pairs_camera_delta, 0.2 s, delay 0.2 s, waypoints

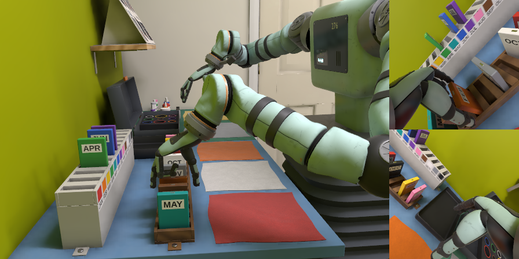R 15 -100 1054, 3 97 25, -100 5 -4, 81, tips 13 -10 103, 18 89 104, 3 90 105. L -41 107 650, 3 97 24, 100 -4 4, 51, tips 13 4 104, 13 -83 105, 5 -37 62. Base. Camera 345, -3 -97 -25

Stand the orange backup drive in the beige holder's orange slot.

R: position x=+0 y=+0 z=+0 thumb thumb_x=+0 thumb_y=+0 thumb_z=+0 | L: position x=+0 y=+0 z=+0 grip=-9 thumb thumb_x=+0 thumb_y=-6 thumb_z=+0 index index_x=+0 index_y=+7 index_z=+0 middle middle_x=+0 middle_y=+0 middle_z=+0 | base forward=+1 left=+0 turn_left=+0.0
